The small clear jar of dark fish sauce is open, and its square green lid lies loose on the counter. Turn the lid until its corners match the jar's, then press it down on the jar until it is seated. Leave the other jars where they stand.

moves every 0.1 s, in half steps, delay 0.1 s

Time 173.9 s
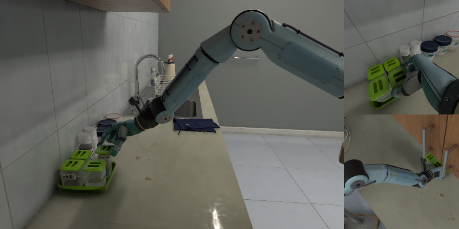C518 R440594450449571450430500571055t516499624i515593625m506544569r490541561l479540555e550494429

hold
hold
hold
hold
hold
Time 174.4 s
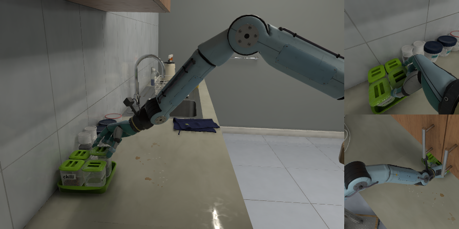C518 R438595450450571450430500571055t516499624i515593625m506544569r490541561l479540555e550496430

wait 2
R501502499
R501504499
R501508499500498500500
R500508500
R500508500
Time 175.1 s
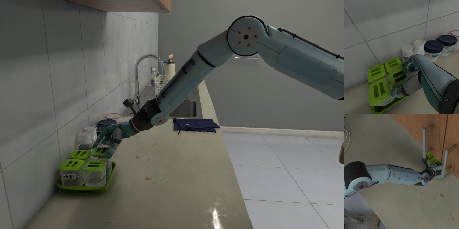C518 R438596450450571450430500571055t516499624i515593625m506544569r490541561l479540555e549497430

R500506500
R501506499
R501508499
R501508499
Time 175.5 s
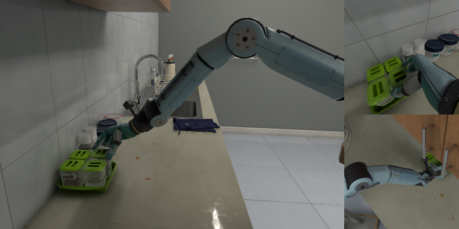C518 R438598450450571450429500571055t516499624i515593625m506544569r490541561l479540555e549498431

R501508499
hold
hold
hold
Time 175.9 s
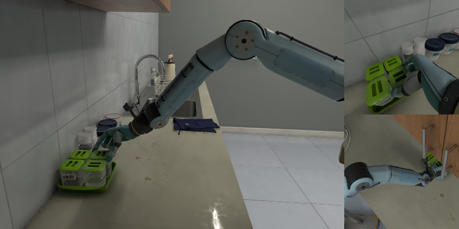C518 R438599450450571450429500571055t515499624i515593625m506544569r490541561l479540555e548499431

Rt499505500i500495500
Rt500502500i500498500
Rt500499500i500501500
hold
R503496500t500499500i500501500
Rt500499500i500501500
Rt500497500i500503500
Rt500494500i500507500m500500501r500500501l500500501
Rm500500503r500500502l500500502
Rm500499504r500499503
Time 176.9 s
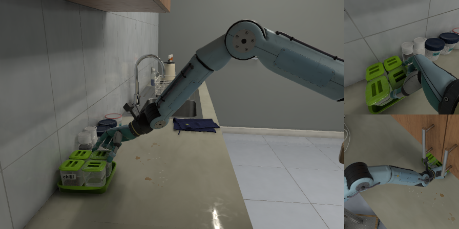C518 R438599450450571450429500571065t515492624i515601625m506544569r490541561l479540556e548499431

R501496499m500500504r500499503l500500502
R504486496m500500503r500500502
R507476493r500500502l500500501
R519468482l500499501
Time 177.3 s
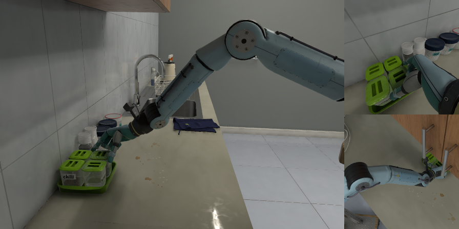C518 R438598449450571450429500571067t515491624i515602625m506544574r490540565l478540558e549498430

R531468471e512460468
R542476462e512458457
R547486456l501500501e508462451
R544498459e506472457
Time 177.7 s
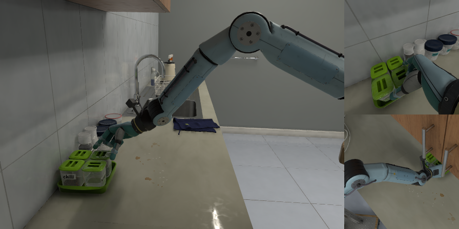C518 R443594445450571450429500571067t515491624i515602625m506544574r490540566l478539559e551492425

R537504464e502482464
R526504477
hold
R507500495
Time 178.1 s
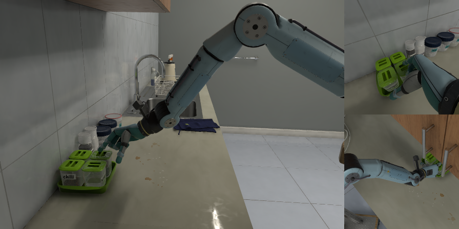C518 R447595440450571450429500571067t515491624i515602625m506544574r490540566l479539560e551489420

hold
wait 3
R503500500
R503504500
R503508500
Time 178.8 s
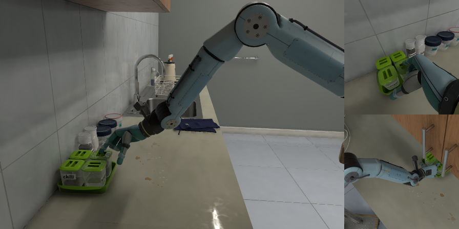C518 R448595440450571450429500571067t515491624i515602625m506544574r490540566l479539560e551489420

R503510500
R501510499
R501512499
R501514499i499500500
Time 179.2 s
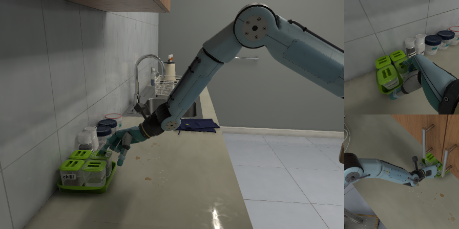C518 R448597440450571450429500571067t515491624i516602625m506544574r490540566l479539560e550491420

R503516497
R503518497
R503518497i497500500
R503516497i496499500
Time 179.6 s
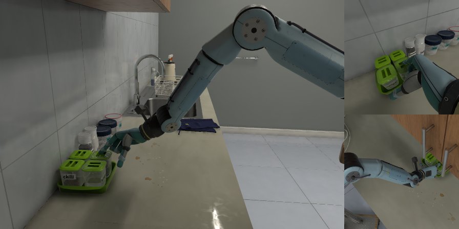C518 R448598440449570451429498571067t515491624i518603625m506544574r490540566l479539560e549492419

R503516497
hold
Ri495499500
Ri494498500
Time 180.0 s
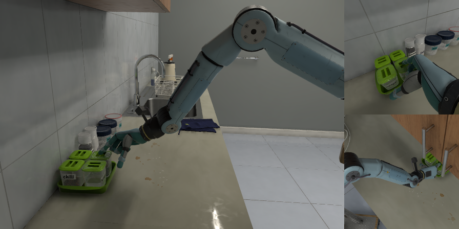C518 R448598440448570451429497571067t515491624i518603625m506544574r490540566l479539560e549492419

hold
R503512497t499499499i493499499
R504494498t500497499i493502498
R507470498i492502498
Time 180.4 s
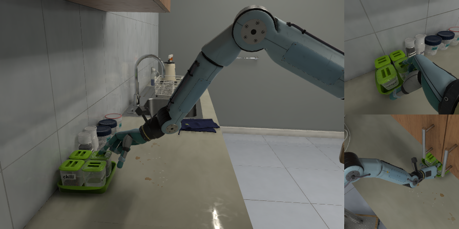C518 R448598440448570451429497571067t515491624i517603625m506544574r490540566l479539560e549492419

R521434503496502496500e537442509
R539400508496506499500t500499500i494504498e555416504
R563382513495510503500i501504499e570398493
R586384520493514505500i504503500e580394488
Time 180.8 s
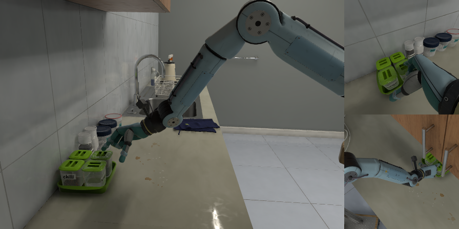C518 R451589441448570451431499572071t515488623i510604623m506544574r490540566l479539560e556481419

R608400526495516506500
R621418529495516506500i503500500
R621436529495516506500
R612452527495514506500i501500500
